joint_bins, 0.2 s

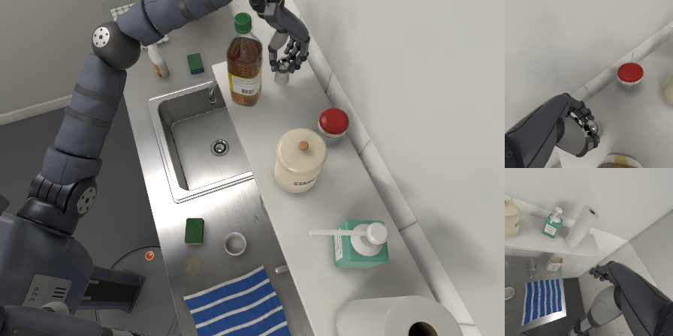R joints 155 6 -90 75 117 -100 71, 369 59 734, 0 0 -100, 100 0 0, 96, tips 15 -12 123, 21 106 124, 4 106 125, -13 107 122, -28 104 102. L joints -4 115 13 55 117 -85 7, 430 654 566, -7 -29 -95, -86 -47 20, 26, tips 15 -25 124, 21 -66 125, 4 -66 126, -12 -60 122, -28 -62 109. Torso joints 866. Camera 534 146 1176, -14 36 -92, 95 33 -1

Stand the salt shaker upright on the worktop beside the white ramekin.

128 127 128 127 128 128 128 255 128 128 128 128 128 128 128 128 128 128 128 128 128 128 128 125 129 130 125 130 128 126 29 128 124 127 128 129 128 128 128 128 128 128 128 128 128 128 128
